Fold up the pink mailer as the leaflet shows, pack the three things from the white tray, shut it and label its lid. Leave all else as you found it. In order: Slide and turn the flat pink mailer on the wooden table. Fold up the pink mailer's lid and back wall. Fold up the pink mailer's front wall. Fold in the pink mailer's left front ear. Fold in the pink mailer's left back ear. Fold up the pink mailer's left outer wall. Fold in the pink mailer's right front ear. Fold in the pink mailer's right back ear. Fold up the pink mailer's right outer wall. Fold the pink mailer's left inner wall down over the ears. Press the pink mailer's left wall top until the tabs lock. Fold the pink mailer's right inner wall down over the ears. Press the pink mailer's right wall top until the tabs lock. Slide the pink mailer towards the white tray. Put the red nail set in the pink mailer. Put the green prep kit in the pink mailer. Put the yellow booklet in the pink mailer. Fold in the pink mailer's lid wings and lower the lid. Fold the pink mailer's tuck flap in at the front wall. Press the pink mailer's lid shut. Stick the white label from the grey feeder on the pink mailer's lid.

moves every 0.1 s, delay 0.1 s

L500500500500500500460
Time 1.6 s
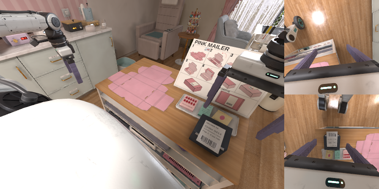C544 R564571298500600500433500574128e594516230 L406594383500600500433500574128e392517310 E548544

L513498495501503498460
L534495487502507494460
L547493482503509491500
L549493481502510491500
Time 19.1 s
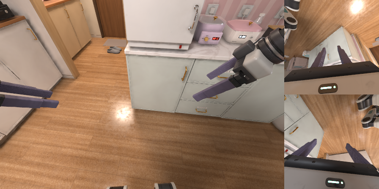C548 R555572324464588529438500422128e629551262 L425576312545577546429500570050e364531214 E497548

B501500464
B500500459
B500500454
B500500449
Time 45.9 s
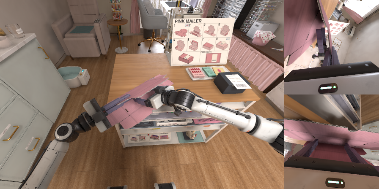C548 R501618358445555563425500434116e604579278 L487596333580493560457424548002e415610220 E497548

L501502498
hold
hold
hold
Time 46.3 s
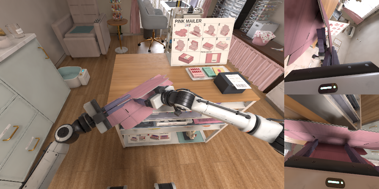C548 R501618358445555563425500434116e604579278 L487596332579493561456424548002e415610219 E497548

hold
hold
hold
hold
hold
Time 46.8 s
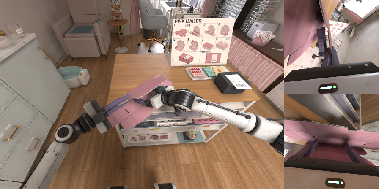C548 R501618358445555563425500434116e604579278 L487596332579493561456424548002e415610219 E497548

hold
L496495504494501495500
L491488509489501490500e488496510
L485483516484500485500
L480480522480500482500
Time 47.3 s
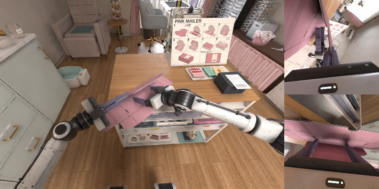C548 R501618358445555563425500434116e604579278 L484591336579492561447439559002e410608223 E497548

L476481527477500480500
R501503499 L475484528477500479500
R502495498 L476489526479499481500
R503487496498501499504 L480493523483500485500
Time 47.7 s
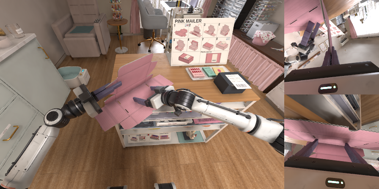C548 R502617358445556562425500434116e604578278 L473584348576490564435480574002e405605232 E497548

R503487497495505498500 L487497517489502490500
R504496498492509497500 L495499511495505495500
R503499497491511496500 L501499508498509498500
R503500497490512496500e485497514 L503500507500511500500
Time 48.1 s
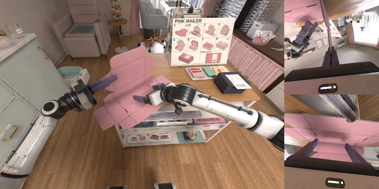C548 R503614356455564562418497443120e601577282 L470583353580489559441495580002e404603241 E497548

R503499497490512496500 L505500507500513501500
R504499496490512496500 L507500507500514501500
R504500496490512496500 L508500507501515500500
R503500496490512495500 L509500507500516500500
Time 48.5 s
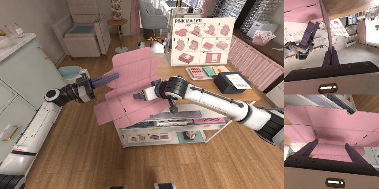C548 R505614354471576559408495461120e594576288 L473583356591489539460495591002e407598255 E497548

R503499496490511495500 L509500508500515501500
R503499496490511496500 L509501508500514501500
R504499496491512496500 L510501506500513500500
R504499496491512496500 L509500505500512500500
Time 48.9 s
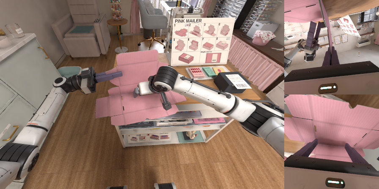C548 R506613353486585550402497479120e584574293 L477583359598489517482495598002e413589272 E497548

R503499495490512496500 L507501504500510500500
R502499495491511496500 L505501503500507500500
R501499497495506498500 L503500502
R501500499498502499500 L501500501500501500500
